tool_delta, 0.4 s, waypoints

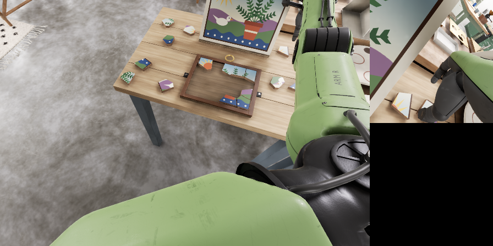R 459 503 656, 14 99 -7, 50 -1 87, 37, tips 15 11 124, 15 82 125, 7 44 74, -10 40 66. Base. Head -17 64. Camera 605, 0 90 43, 100 0 0

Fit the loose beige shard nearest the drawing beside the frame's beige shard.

R514498560500500499501t500500500m500500500r500500500 B500500500 E500500
